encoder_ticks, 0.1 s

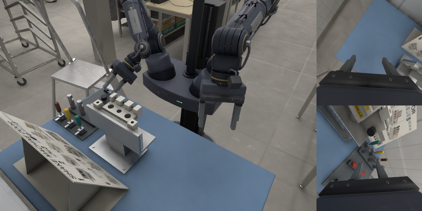R joints -21 21 13 132 -102 56 50, 457 -134 140, 77 -23 -59, 47 -40 78, 39. L joints -12 10 -18 83 -26 68 28, 496 367 267, 29 17 -94, 50 -86 0, 80. Torso joints 499. Base. Camera 942 491 710, -60 -45 -66, -60 80 0
1807,2282,2192,3546,884,2683,2615,39,1911,2165,1845,2989,1752,2821,2364,80,499,0,0,2048

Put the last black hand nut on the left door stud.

1816,2257,2185,3529,989,2662,2365,46,1911,2165,1845,2989,1752,2821,2364,80,499,0,0,2048
